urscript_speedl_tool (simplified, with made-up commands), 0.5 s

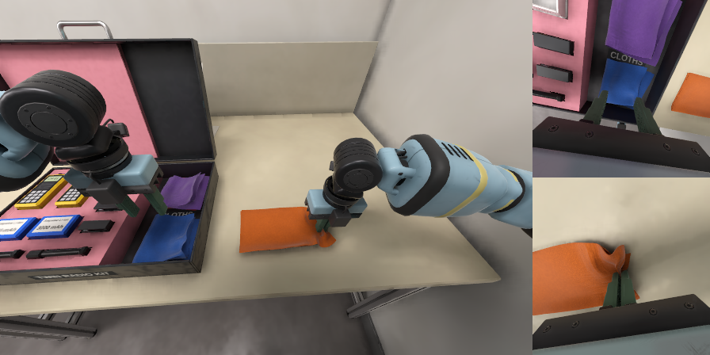R 140 406 229, -5 100 1, 100 5 7, 3. L -241 300 209, 0 100 1, 100 0 7, 46. Base. Head 0 45. Camera 420, 0 71 71, 100 0 0

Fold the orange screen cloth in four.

right: speedl(in_tool([0.000, -0.011, -0.030, 0.00, 0.00, 0.00]), a=5)
right: rq_move(247)
left: speedl(in_tool([0.000, 0.000, 0.000, 0.00, 0.00, 0.00]), a=5)
left: rq_move(148)
set_base([0.000, 0.000, 0.000])
set_head([0.00, 0.00])
